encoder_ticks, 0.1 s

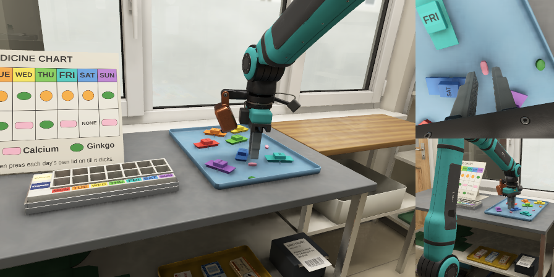R joints 13 8 114 0 58 -75, 668 -143 44, 0 0 -100, -88 48 0, 21. Camera 109 324 331, 81 -48 -34, -49 -87 5
2199,2143,3341,2049,2703,1197,21

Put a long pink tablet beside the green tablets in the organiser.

2199,2154,3354,2049,2680,1191,21
